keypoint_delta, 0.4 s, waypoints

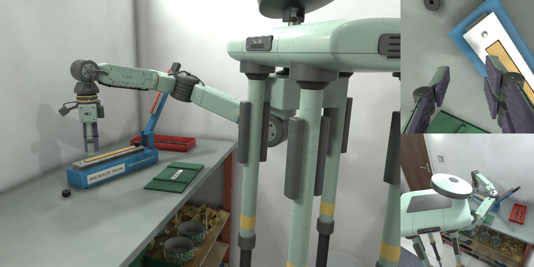R -348 304 1021, 1 100 0, -27 0 96, 40. Base. Camera 436, 0 24 97, 100 -1 0

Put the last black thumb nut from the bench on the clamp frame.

R448515434526501517471501483 B500500500
